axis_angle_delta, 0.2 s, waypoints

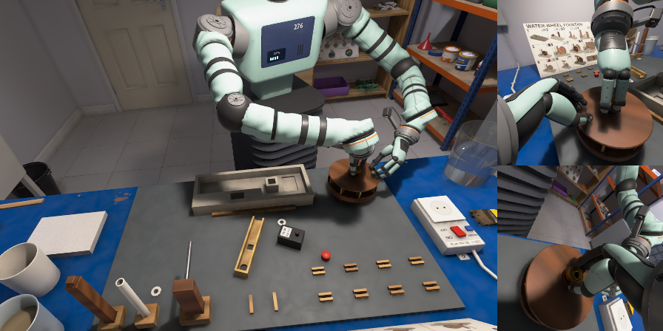R 462 24 100, 0 -2 -100, -43 90 -2, 25, tips 10 20 104, 20 58 105, 4 58 105. L 486 73 96, -27 -62 -74, -88 46 -7, 16, tips 13 -25 105, 18 -54 106, 3 -53 105. Base. Camera 887 -469 650, -71 27 -66, 41 91 -7

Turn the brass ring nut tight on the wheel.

right position: 0.0 0.0 0.0; rotation: 0.02 -0.01 -1.00 26.2; gripper: 1.0; thumb: 0.8 2.5 -0.9; index: -0.3 -1.5 -0.5; middle: 0.0 -0.9 -0.3
left position: -0.1 0.0 -0.5; rotation: 0.62 0.77 -0.16 0.5; gripper: 1.8; thumb: 0.0 0.0 -0.1; index: 0.0 0.0 -0.1; middle: -0.1 -0.3 0.1
base: 0.0 0.0 0.0
